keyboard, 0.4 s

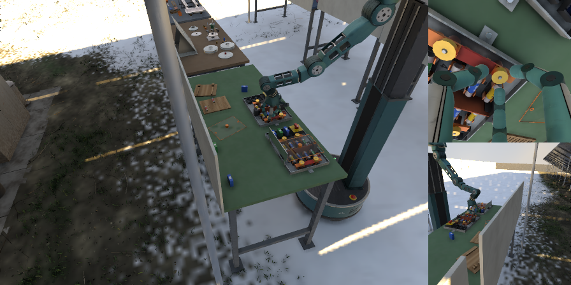R 256 982 1238, -12 99 -4, -94 -13 -32, 36, tips 0 -27 153, 22 13 152, -23 13 152. Base. Camera 1890, -6 69 72, 100 9 0

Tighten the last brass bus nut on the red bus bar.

> f4 q31 x1
